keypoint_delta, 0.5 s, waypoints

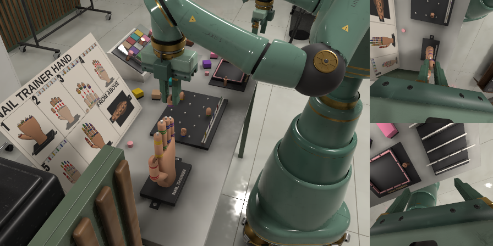R 311 586 1208, 0 100 0, 49 0 87, 110. L -29 432 571, 1 100 0, 92 -1 -39, 15. Base. Camera 693, 1 67 75, 100 -1 0

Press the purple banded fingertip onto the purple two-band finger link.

R500500500 L499499495486500507513499493 B500500500
